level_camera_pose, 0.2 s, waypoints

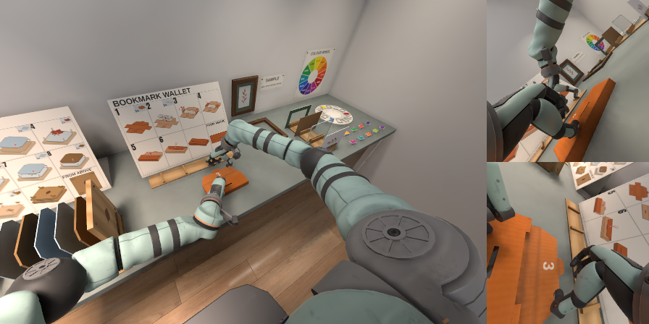R -63 558 509, 16 99 -2, -98 16 13, 32, tips 13 8 92, 13 69 91, 5 37 63. L -47 541 393, 3 81 59, -6 59 -81, 0, tips 12 -24 101, 16 -27 66, 5 -30 61. Base. Camera 578, 5 72 70, 100 -6 0
R484639377516599498402516513032t500500500i500500500m500500500 L488635348503581559494559419000t500500500i500500500m500500500 B500500500

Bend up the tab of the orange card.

R484642377515599498402515514026t500504499i500497500m500500498 L489636348503581559494559419003t502511502m500501500
